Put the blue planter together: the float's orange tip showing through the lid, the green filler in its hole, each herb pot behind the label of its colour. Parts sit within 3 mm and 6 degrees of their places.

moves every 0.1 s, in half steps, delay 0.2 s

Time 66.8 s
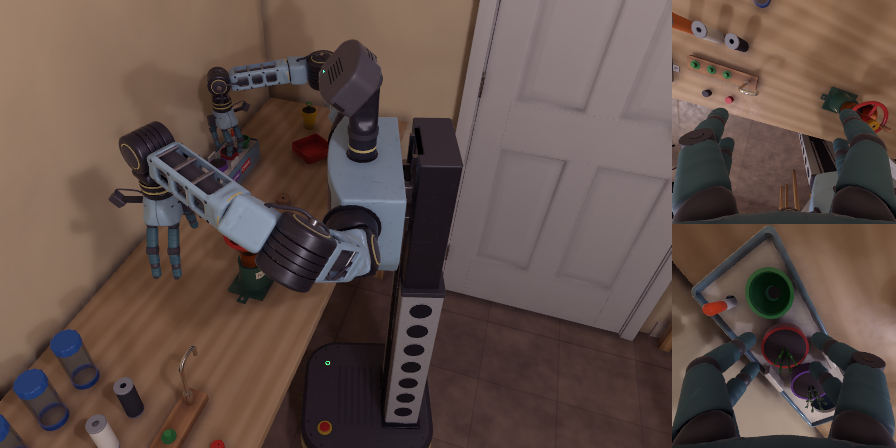C542 R418730601500600500565500424057t519463631i519536631m481537631r481464631e494674610 L429673424500600500502500600112t519566631i519434631m481434631r481566631e491633381

R545456605500478500500r500496500
R555480623501478497500
R562492627501476497500
R571498622502476499500
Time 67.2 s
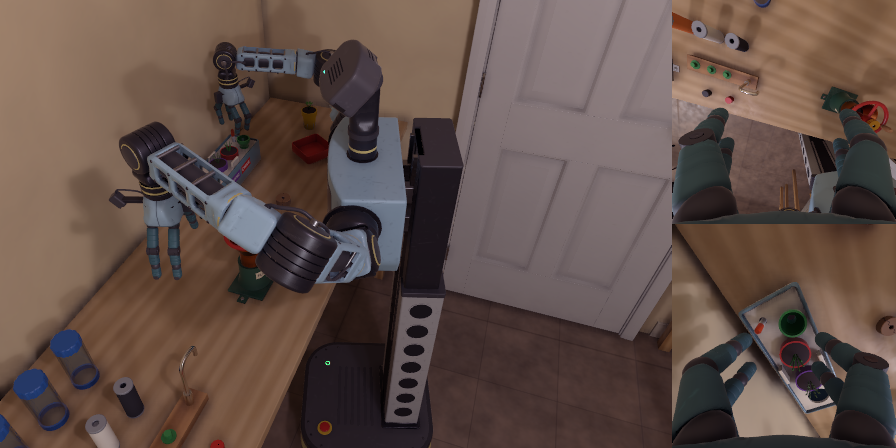C542 R424721617499600499573500432066t518459631i519541631m481540631r481459631e500675611 L429673424500600500502500600112t519566631i519434631m481434631r481566631e491633381

R582500615502476499500
R594500607502476499500
R603500598502476499500
R612502591502476499500
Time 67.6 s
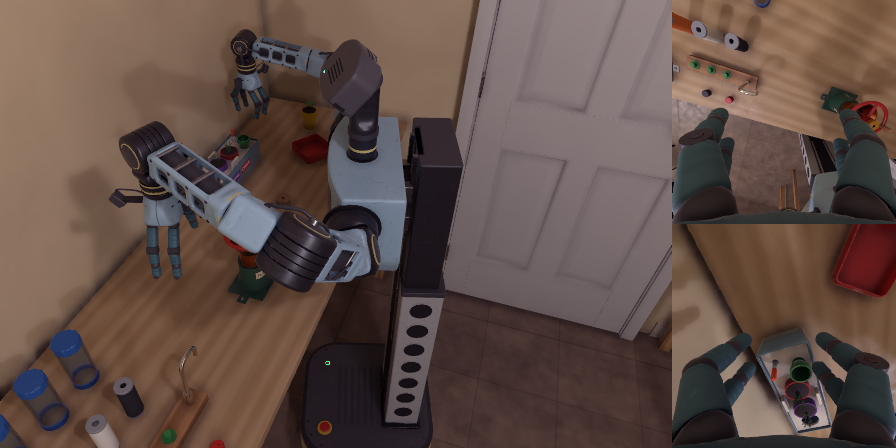C542 R437720637500600499582499443066t518459631i519541631m481540631r481459631e508679613 L429673424500600500502500600112t519566631i519434631m481434631r481566631e491633381

R616504584502476499500e558538499 Le496500501
R618512583502476499500e553540496
R615522582502476499500
R609534583501476497500
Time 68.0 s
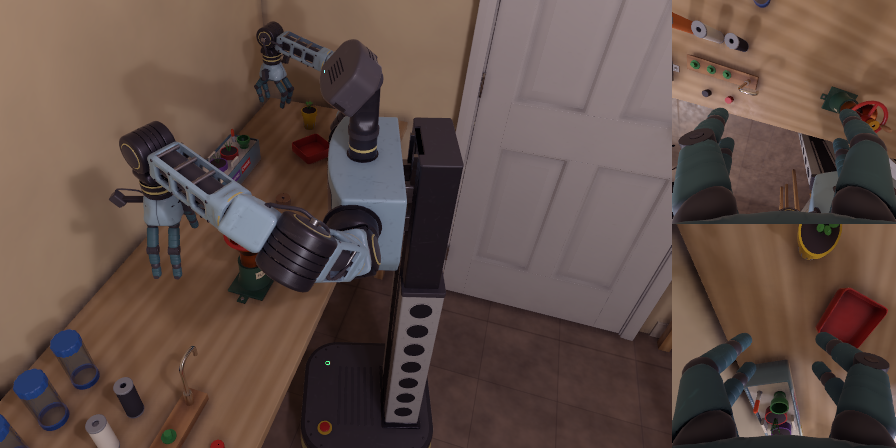C542 R456721653499600499589500455066t518459631i519541631m481540631r481459631e518684613 L429673424500600500502500600112t519566631i519434631m481434631r481566631e491633381

R602542586503478497500
R587546580504480499500
R569546569504482499500
R545530545
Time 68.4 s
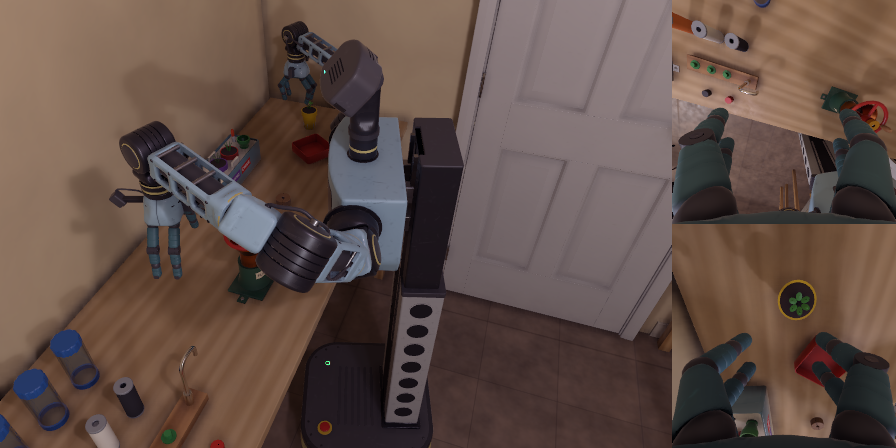C542 R473728667500600499595500468066t518459631i519541631m481540631r481459631e523687612 L429673424500600500502500600112t519566631i519434631m481434631r481566631e491634381

R524516522
R511504507502498499500
R504500501
hold
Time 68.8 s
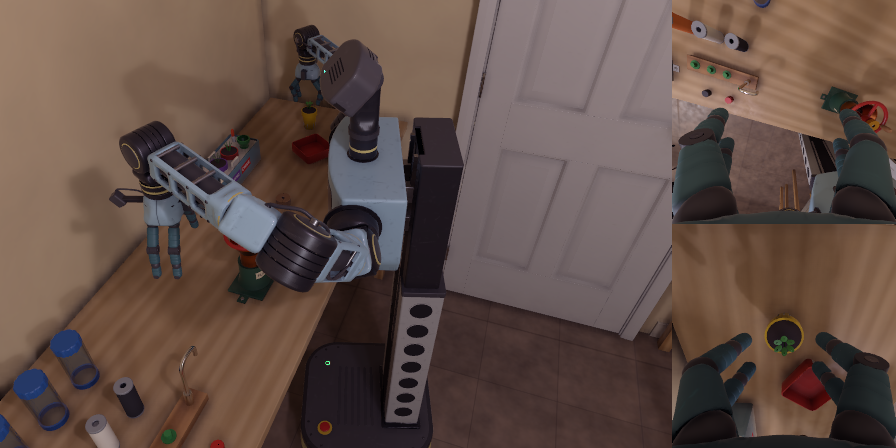C542 R478732673500600500596500472066t518459631i519541631m481540631r481459631e523687612 L429673424500600500502500600112t519566631i519434631m481434631r481566631e491634381

hold
R501516497
R501534497
R501544497e503514497
R501544497t500504500i500495500m500495500r500505500
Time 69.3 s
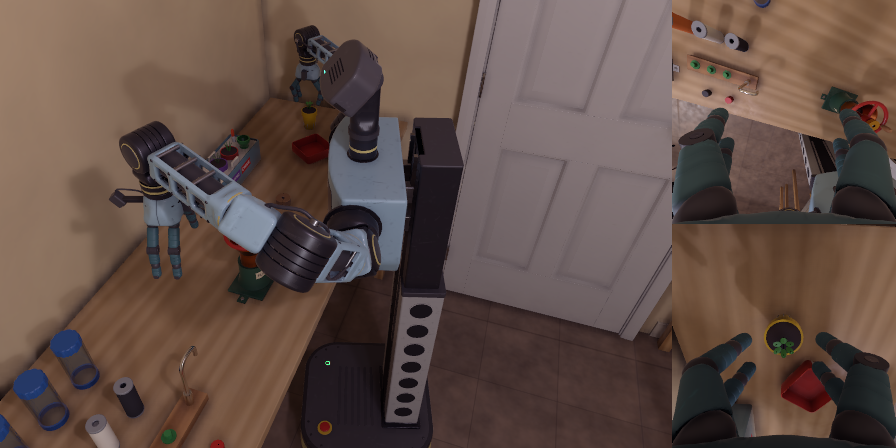C542 R478733673500600500596500473066t518459631i519541631m481540631r481459631e523687612 L429673424500600500502500600112t519566631i519434631m481434631r481566631e491634381

R501534497
R501526497t500504500
R501518497i500497500m500497500r500503500
R501514497t500506499i500491499m500491499r500509499
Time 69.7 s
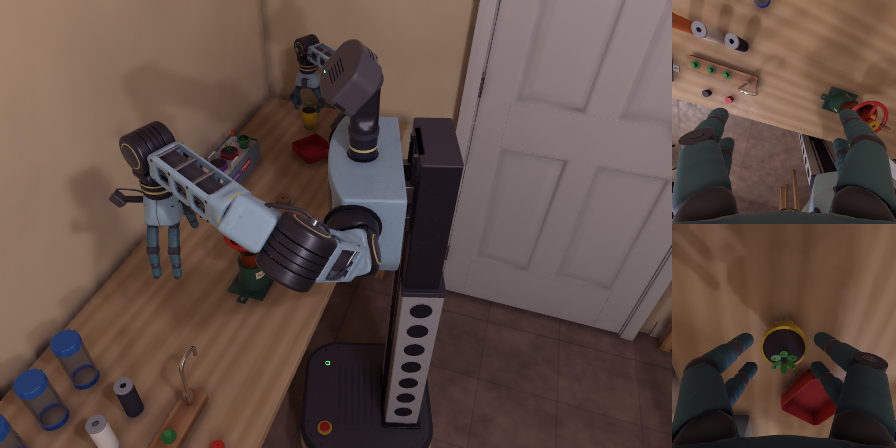C542 R478741673500600500596500473059t518462631i519537631m481537631r481463631e524689612 L429673424500600500502500600112t519566631i519434631m481434631r481566631e491634381

R503510497t500502500i500497500m500497500r500503500
R504508499502500499500i500501500m500501500r500499500
hold
hold
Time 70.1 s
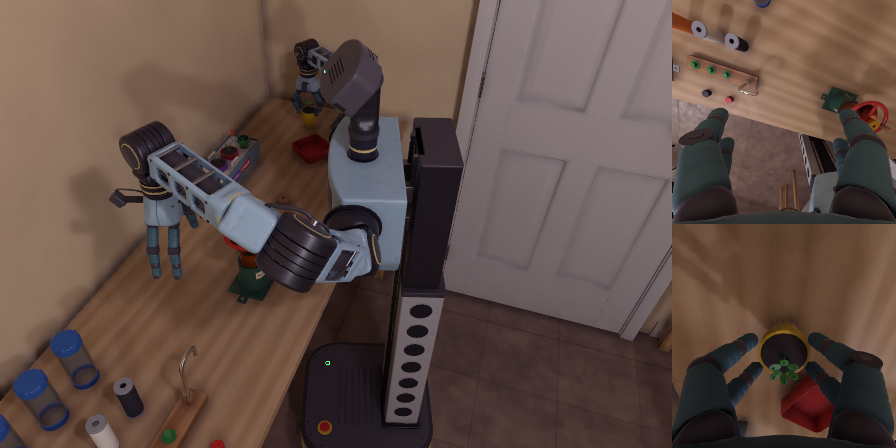C542 R478744673500600500596500473050t518466631i519532631m481532631r481468631e524689612 L429673424500600500502500600112t519566631i519434631m481434631r481566631e491634381

R501498497m500502500
Rt500506500i500494500m500494500r500506500
Rt500502500i500498500m500498500r500502500
Rt500505499i500492499m500492499r500508499
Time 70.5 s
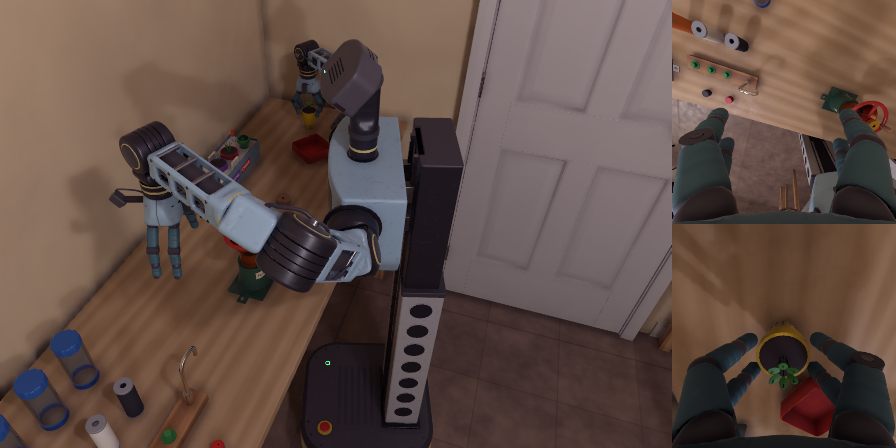C542 R478744673500600500596500473052t518466631i519534631m481534631r481466631e524689612 L429673424500600500502500600112t519566631i519434631m481434631r481566631e491634381

Rt500505500i500495500m500495500r500505500
Rm500499500r500505500
Rt500502500i500498500m500497500r500503500
Rt500504499i500492499m500491499r500508499
Rt500508498i500486497m500485497r500512497
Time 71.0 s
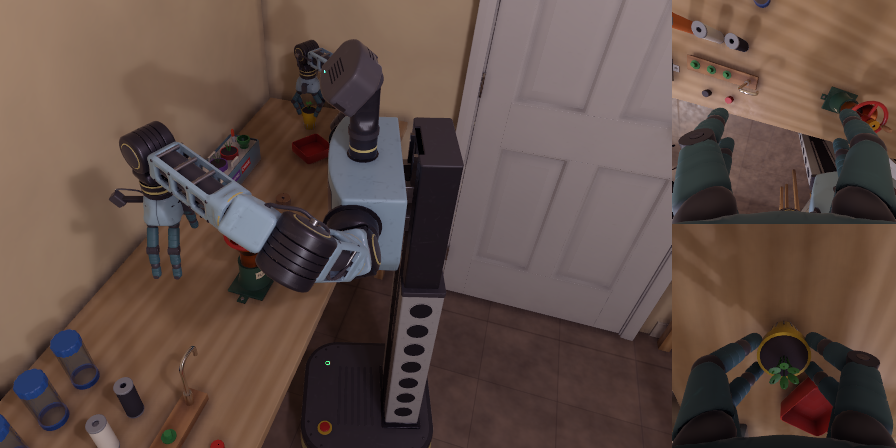C542 R478744673500600500596500473044t518470631i519530631m481531631r481470631e524689612 L429673424500600500502500600112t519566631i519434631m481434631r481566631e491634381

Ri500486497m500485497r500513497
hold
hold
Rm500487497
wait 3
R497466497500508500500
R490432495500518500500
R477398494501534502500
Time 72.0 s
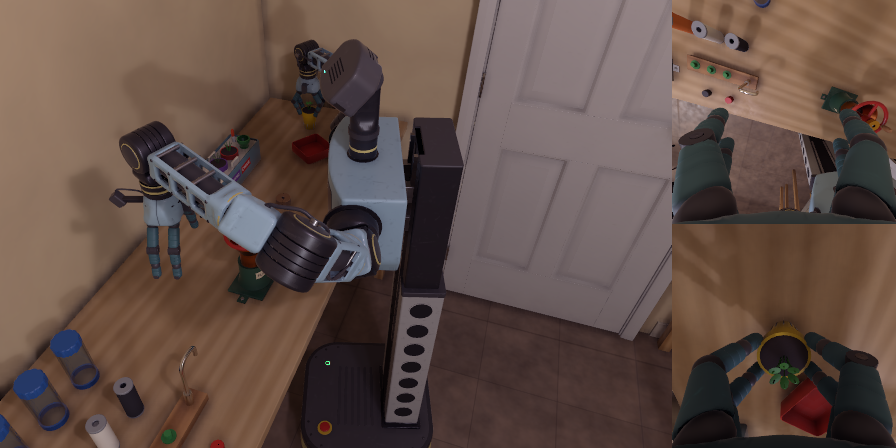C542 R478744673501600500596500472042t518471631i519529631m481529631r481471631e524689612 L429673424500600500502500600112t519566631i519434631m481434631r481566631e491634381

R466380492501546502500
R458372492500554500500
R453372491498556501500
R456382493498552501500
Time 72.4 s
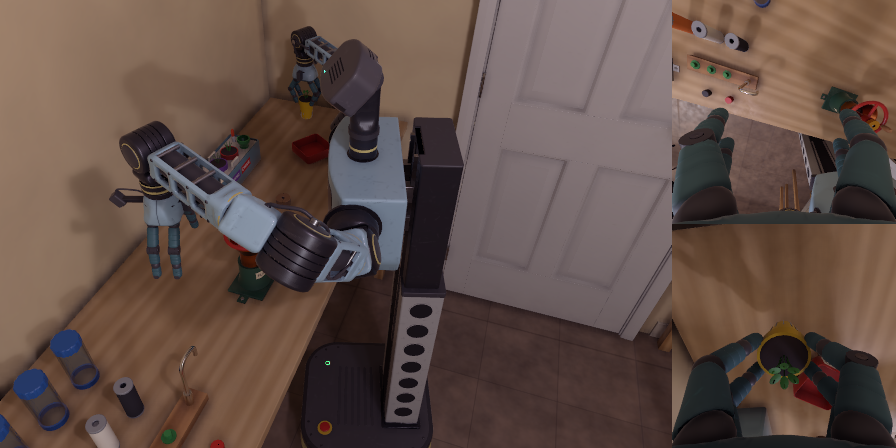C542 R474727673500600501588501453042t518471631i519529631m481529631r481471631e519684613 L429673424500600500502500600112t519566631i519434631m481434631r481566631e491634381

R464400492500544500500
R477434494500528500500
hold
hold
